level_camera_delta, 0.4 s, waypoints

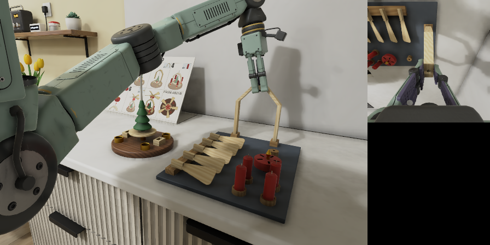R 232 80 671, 21 97 -12, 51 0 86, 19. Base. Camera 268, 0 28 96, 100 -2 0

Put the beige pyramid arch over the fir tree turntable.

R459463501500500500481 B500500500
